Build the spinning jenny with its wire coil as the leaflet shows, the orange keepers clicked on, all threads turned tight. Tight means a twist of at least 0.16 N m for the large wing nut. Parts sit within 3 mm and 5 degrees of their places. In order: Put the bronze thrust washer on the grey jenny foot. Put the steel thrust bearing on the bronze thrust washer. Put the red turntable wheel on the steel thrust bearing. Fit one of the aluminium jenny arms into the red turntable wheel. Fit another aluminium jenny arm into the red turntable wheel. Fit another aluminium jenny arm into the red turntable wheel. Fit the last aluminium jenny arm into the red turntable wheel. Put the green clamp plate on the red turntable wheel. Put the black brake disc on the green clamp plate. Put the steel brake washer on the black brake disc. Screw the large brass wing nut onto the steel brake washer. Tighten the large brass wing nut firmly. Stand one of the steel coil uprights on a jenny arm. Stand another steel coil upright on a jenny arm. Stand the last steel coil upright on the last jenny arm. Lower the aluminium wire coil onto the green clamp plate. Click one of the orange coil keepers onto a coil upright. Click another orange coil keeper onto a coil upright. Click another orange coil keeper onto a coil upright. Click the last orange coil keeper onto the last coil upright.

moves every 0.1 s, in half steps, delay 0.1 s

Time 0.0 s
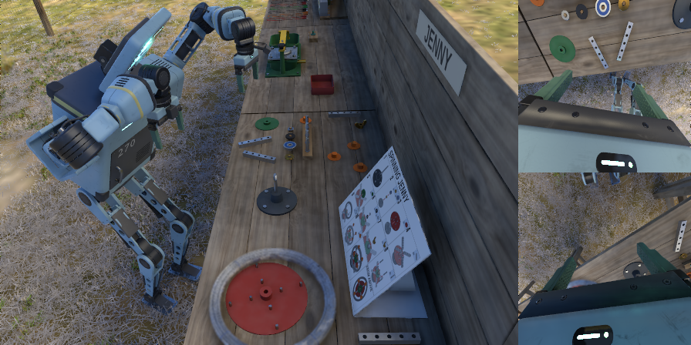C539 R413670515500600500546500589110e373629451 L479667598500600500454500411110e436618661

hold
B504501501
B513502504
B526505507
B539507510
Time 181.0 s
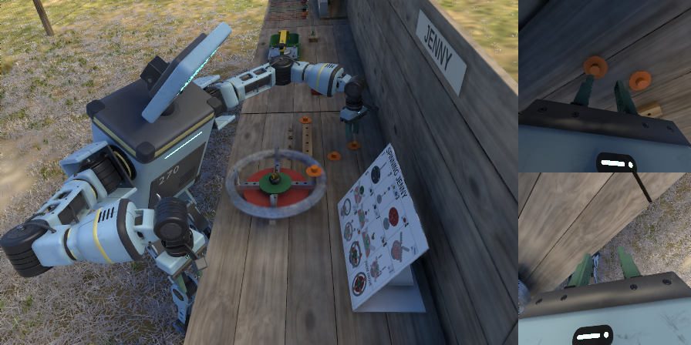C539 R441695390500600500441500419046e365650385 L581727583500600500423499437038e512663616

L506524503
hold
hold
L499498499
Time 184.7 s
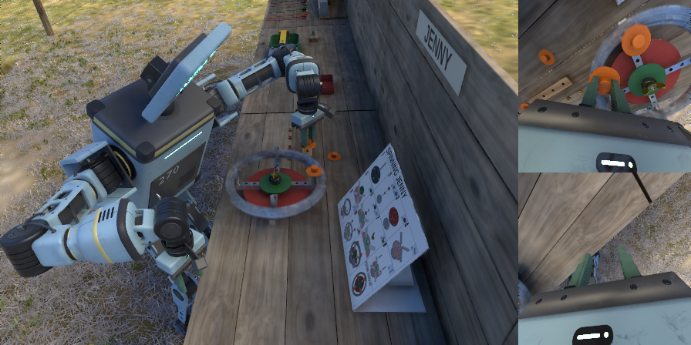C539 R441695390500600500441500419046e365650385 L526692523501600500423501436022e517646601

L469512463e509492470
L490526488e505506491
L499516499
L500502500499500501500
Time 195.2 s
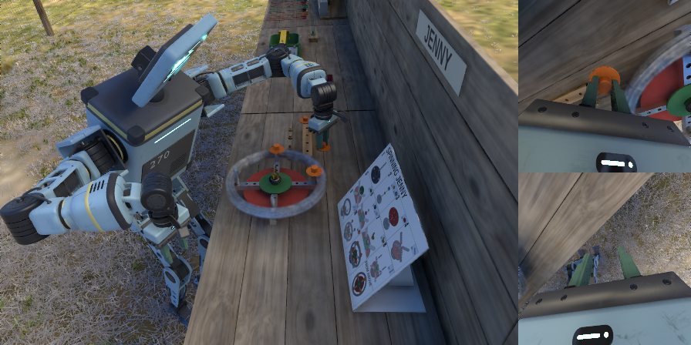C539 R429695413500600500441500419046e353650408 L542709540501600501428501431022e510650611

L440460406500492500500
L440460406500492500500
L438462405499492501500
L438460405499494501500e489470414
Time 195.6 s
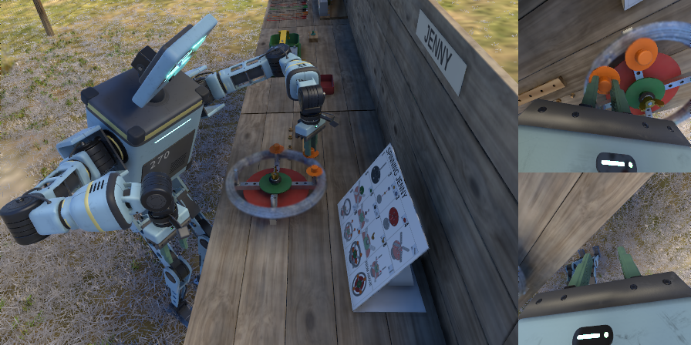C539 R429695413500600499441500419046e353650408 L529700520501600500432501426022e511644595

L440460406500494500500e482466413
L438460405500492500500e477470410
L438462405500492500500
L438464405500492500500
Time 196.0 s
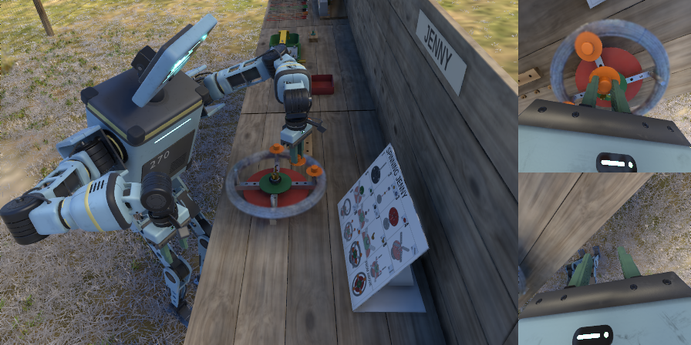C539 R429695413500600499441500419046e353649408 L515691499500600500437501423022e507638576

L444490413500492500500
L455530428500494500500e475510430
L470554450e485518454
L486550476497498500500
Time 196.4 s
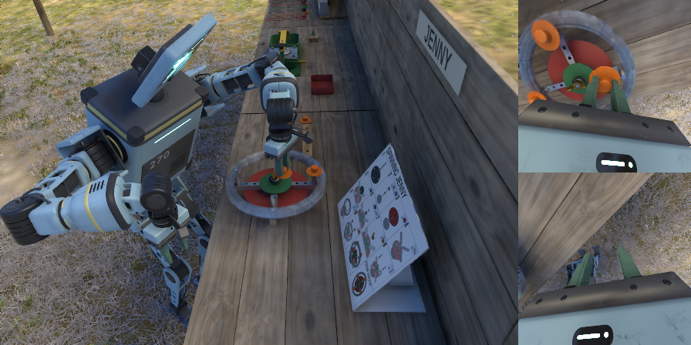C539 R429695412500600500441500419046e353650408 L503690480500600501441501419022e500637557

L497532494
L500516503
hold
hold
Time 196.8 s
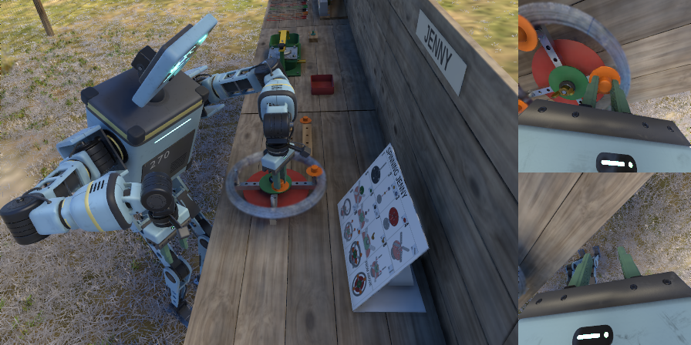C539 R429695413500600500441500419046e353650408 L501697477500600500442500419022e501640554

L488500492
L475504485
L468512481
L470518483
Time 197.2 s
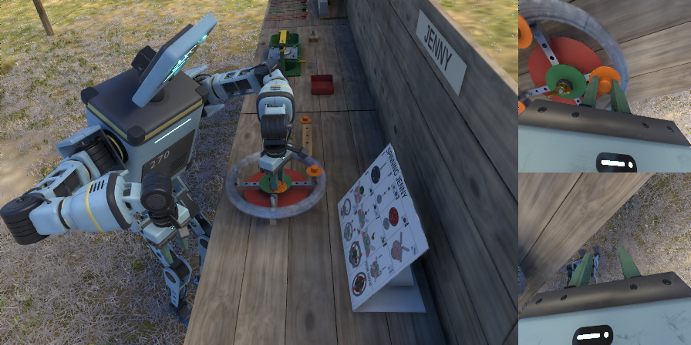C539 R429695413500600500441500419046e353650408 L498698475500600500442500419022e500640553

L480520489
L493522496
L500524500
L501524501
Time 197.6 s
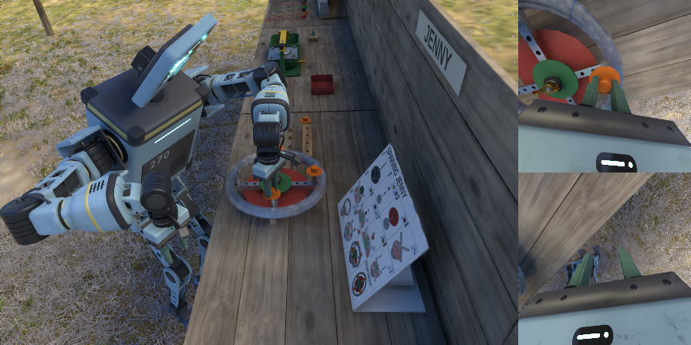C539 R429695413500600500441500419046e353650408 L494702473500600500442500419022e499642550

L501522501
L500520500
L500518500e498500496
L500524500e500504497
